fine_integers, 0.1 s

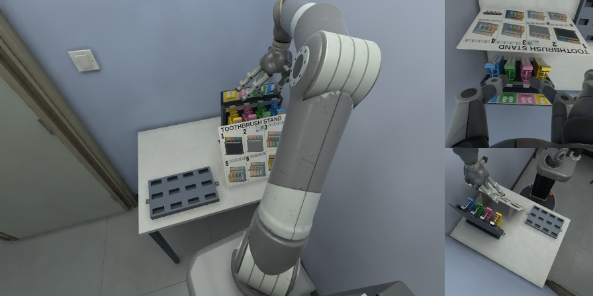R 579 -327 376, 8 -1 -100, 12 99 0, 43, tips 0 -34 176, 30 125 157, 0 32 178, -30 125 157. Base. Head -23 49. Camera 12 126 819, 60 -26 -75, -39 -92 0
57922,-32705,37550,1808,30564,-77,4319,0,-3428,17603,3034,12454,15686,0,3222,17817,-3034,12466,15675,0,0,0,-4042,8536

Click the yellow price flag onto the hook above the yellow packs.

done
